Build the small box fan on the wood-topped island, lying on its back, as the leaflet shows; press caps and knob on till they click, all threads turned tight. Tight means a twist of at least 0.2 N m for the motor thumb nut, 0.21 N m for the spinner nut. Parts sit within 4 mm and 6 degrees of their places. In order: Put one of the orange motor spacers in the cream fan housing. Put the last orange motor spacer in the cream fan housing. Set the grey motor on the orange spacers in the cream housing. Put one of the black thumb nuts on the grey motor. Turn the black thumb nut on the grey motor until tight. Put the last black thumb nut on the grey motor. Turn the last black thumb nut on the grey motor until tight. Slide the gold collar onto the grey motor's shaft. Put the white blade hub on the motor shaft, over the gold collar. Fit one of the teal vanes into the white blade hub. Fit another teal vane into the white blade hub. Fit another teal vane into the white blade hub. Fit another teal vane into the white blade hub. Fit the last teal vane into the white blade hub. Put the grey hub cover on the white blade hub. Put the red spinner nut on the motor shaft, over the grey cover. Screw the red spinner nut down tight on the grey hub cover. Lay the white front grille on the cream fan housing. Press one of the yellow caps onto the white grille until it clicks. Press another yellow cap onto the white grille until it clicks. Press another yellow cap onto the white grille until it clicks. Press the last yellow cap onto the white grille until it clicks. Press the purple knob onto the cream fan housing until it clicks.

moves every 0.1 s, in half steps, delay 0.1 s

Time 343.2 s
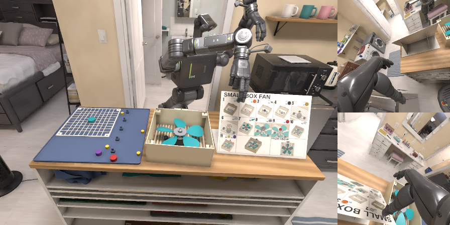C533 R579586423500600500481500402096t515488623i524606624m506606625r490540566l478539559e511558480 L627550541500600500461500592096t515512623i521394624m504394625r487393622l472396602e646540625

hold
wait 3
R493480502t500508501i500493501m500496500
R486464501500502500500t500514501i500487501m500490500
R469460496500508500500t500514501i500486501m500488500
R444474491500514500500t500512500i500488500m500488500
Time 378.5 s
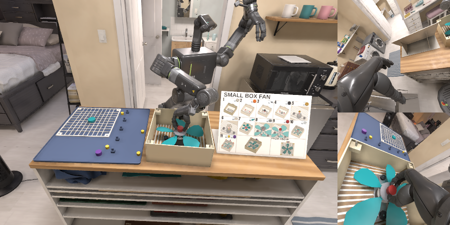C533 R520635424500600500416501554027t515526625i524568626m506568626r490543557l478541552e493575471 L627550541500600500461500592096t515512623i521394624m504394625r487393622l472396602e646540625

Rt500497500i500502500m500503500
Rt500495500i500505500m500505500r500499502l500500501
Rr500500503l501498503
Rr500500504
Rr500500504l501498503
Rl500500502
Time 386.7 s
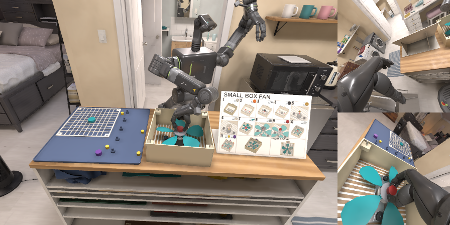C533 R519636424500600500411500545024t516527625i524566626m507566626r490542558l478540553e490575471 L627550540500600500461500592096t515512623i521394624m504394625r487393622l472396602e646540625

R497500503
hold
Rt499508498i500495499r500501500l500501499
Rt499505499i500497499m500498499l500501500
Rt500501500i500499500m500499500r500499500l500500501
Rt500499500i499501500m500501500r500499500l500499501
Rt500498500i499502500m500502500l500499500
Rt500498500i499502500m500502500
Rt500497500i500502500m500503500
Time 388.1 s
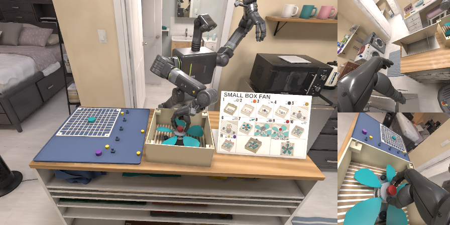C533 R520636424500600500415500553038t515520625i524574626m507573626r490541560l479540555e493576471 L627550541500600500461500592096t515512623i521394624m504394625r487393622l472396602e646540625

Ri500499500r500501503l500500502
R496498502500482500500r500500502e514490502
R496496502498438499500r500500502l500500501
R496494502498396499500l500500501
R495496503500376500500e446462522
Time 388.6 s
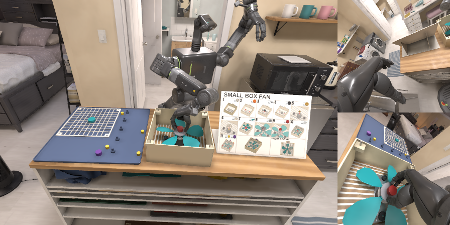C533 R519636424500600500409500540038t515520625i524573625m507573626r490540565l479538558e491573472 L627550540500600500461500592096t515512623i521394624m504394625r487393622l472396602e646540625

R496498502500374500500l500501501
R496500502500374500500
R496500502501372498500e404510525
R497500503500370500500e390540526
R496500502500372500500
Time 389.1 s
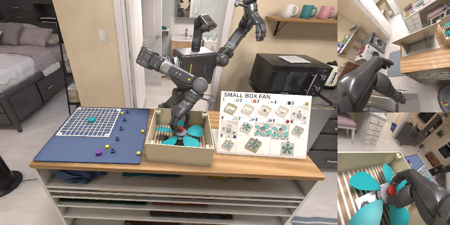C533 R519635424500600500419500441038t515520625i524573625m507573626r490541566l478539559e471568478 L627550541500600500461500592096t515512623i521394624m504394625r487393622l472396602e646540625

R496500502500372500500
R496500502500376497500
R496500502500384497500e428542540
R494500500500394497500
R496500499500402497500
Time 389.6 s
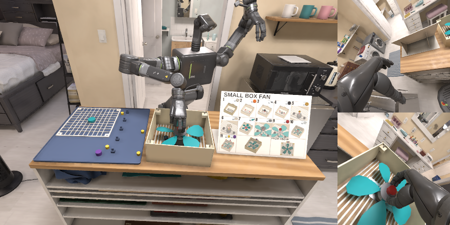C533 R519635424499600500519500402038t515520625i524573625m507573626r490541566l478539559e444582490 L627550541500600500461500592096t515512623i521394624m504394625r487393622l472396602e646540625

R496500499500406497500
R496500499501412498500
R496500499501412498500
R496500499501408498500
R496500499500404497500
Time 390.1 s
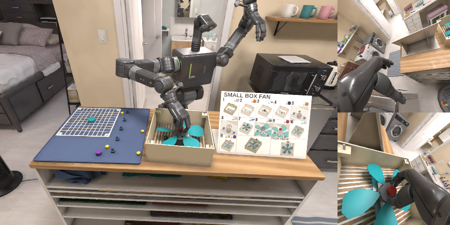C533 R519635424499600500578501437038t515520625i524573625m507573626r490541566l478539559e441587491 L627550541500600500461500592096t515512623i521394624m504394625r487393622l472396602e646540625

R496500499500394497500
R497500500500386500500
R499500502500378500500
R500500500500372500500
R499502502500372500500e639502433
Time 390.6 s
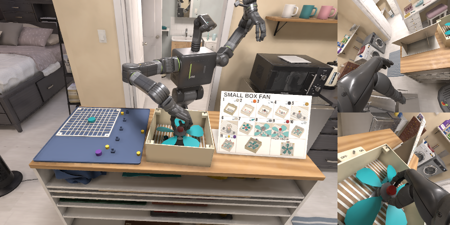C533 R519635424499600500598501521038t515520625i524573625m507573626r490541566l478539559e454590481 L627550541500600500461500592096t515512623i521394624m504394625r487393622l472396602e646540625

R499500502500376500500
R497500503500400500500
R497500503502430501500e596492478
R496504505500450503500e574476488
R496504505500454503500e576460492
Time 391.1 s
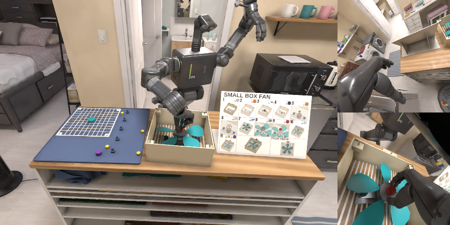C533 R519635424501600500546499589038t515520625i524573625m507573626r490541566l478539559e479591470 L627550541500600500461500592096t515512623i521394624m504394625r487393622l472396602e646540625

R497504503499454502500e581454499 Le507504495
R497500500499462502500e574460501 Le508504497
R496496502499478502500
R493500502
hold
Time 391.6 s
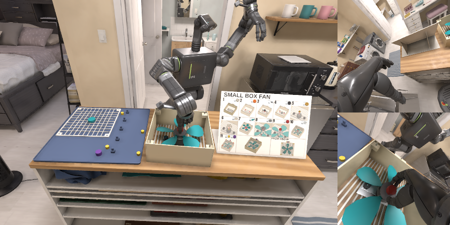C533 R520636424500600500515500599038t515520625i524573625m507573626r490541566l478539559e492581469 L628550541500600500461500592096t515512623i521394624m504394625r487393622l472396602e646540625

hold
Rt500504500i500498500m500497500
Rt500507500i500495500m500494500
Ri500495500m500494500
R498498506t500506500i500495500m500494500
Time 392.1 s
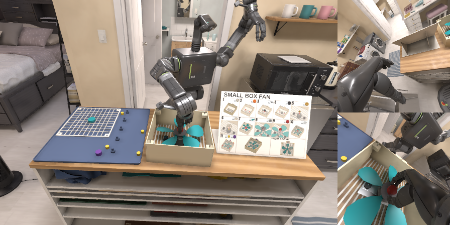C533 R519636423500600500515500599032t515524625i524571625m507570626r490541566l478539559e493581469 L627550540500600500461500592096t515512623i521394624m504394625r487393622l472396602e646540625

Rt500506499i500495500m500499499
Rt500504499i500499500m500498499
Rt501508497i499498499m499496498r500500498l500500498
Rt501507498r500500497l501500497
Rt501507498i499496499
